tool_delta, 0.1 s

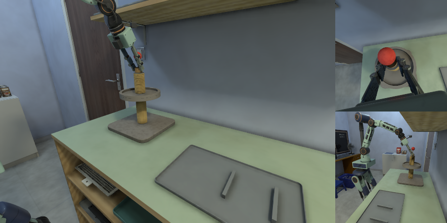R -156 53 806, 27 83 49, 88 0 -48, 38. Base. Camera 1232, 0 35 94, 100 1 0

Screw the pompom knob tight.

R499500501480500529491 B500500500
